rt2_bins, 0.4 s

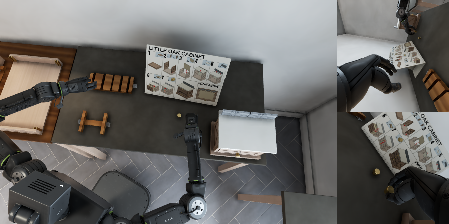R 650 -212 939, 17 -6 -98, 85 52 11, 15, tips 13 25 104, 20 52 105, 5 52 105, -8 34 50, -18 33 45. L 519 269 1121, 71 0 -71, -36 86 -35, 28, tips 13 -19 104, 20 -59 105, 5 -60 106, -8 -34 55, -18 -33 50. Base. Camera 285 -282 2087, 29 16 -94, 50 -87 1

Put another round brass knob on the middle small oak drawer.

0 81 123 134 107 88 164 253 128 128 128 128 128 128 128 128 128 128 129 127 128 129 128 128 128 128 128 128 128 167 128 128 128 128 128 128 128 128 128 128 128 128 128 128 128 128 128 128
